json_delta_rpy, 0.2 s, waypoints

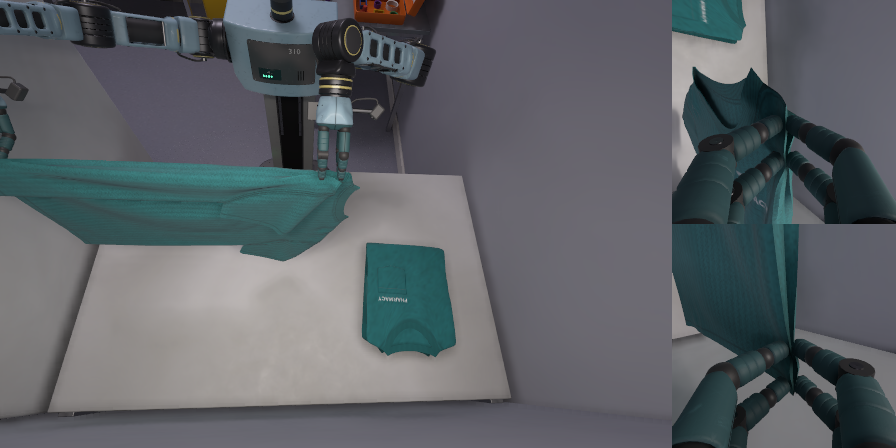R 622 -483 536, 72 0 -70, 70 0 72, 1, tips 18 -3 130, 19 14 133, -19 16 132, -19 -2 129. L 622 127 535, 72 0 -69, 69 0 72, 0, tips 19 8 132, 19 -9 132, -19 -7 132, -19 9 133. Base. Camera 984 83 1056, -43 9 -90, 2 100 9

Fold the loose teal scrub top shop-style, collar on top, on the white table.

{"right": {"position": {"x": -0.2, "y": -0.1, "z": 0.3}, "rotation": {"roll": 0.0, "pitch": -0.1, "yaw": 0.0}, "grip": 0.00, "thumb": {"thumb_x": 0.1, "thumb_y": 26.9, "thumb_z": -18.2}, "index": {"index_x": 0.0, "index_y": -44.6, "index_z": -33.6}, "middle": {"middle_x": 0.0, "middle_y": -41.7, "middle_z": -29.1}, "ring": {"ring_x": 0.0, "ring_y": 34.9, "ring_z": -30.3}}, "left": {"position": {"x": -0.4, "y": 0.1, "z": 0.4}, "rotation": {"roll": 0.0, "pitch": -0.1, "yaw": 0.0}, "thumb": {"thumb_x": -0.1, "thumb_y": -31.3, "thumb_z": -21.1}, "index": {"index_x": 0.0, "index_y": 41.5, "index_z": -33.0}, "middle": {"middle_x": 0.0, "middle_y": 40.5, "middle_z": -33.1}, "ring": {"ring_x": 0.0, "ring_y": -42.0, "ring_z": -34.0}}, "base": {"forward": 0.1, "left": 0.0, "turn_left": 0.0}}
